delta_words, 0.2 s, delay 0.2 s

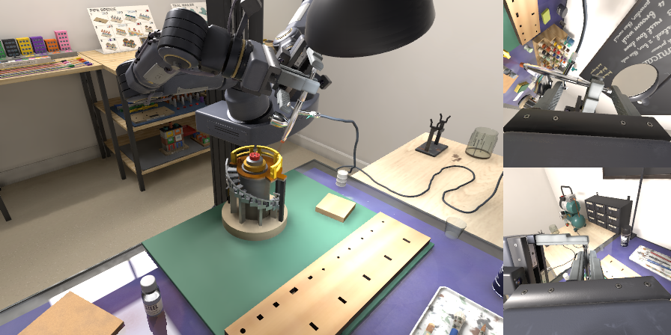R 102 163 562, 93 35 10, 7 10 -99, 9. L 86 169 571, -3 11 -99, 51 -86 -11, 84. Base. Camera 488, 0 51 86, 100 0 0

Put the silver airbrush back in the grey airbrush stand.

R left 5 up 1 near 11 tipaway 0 close 9 L left 5 down 1 near 11 tipaway 0 open 13 B500500500
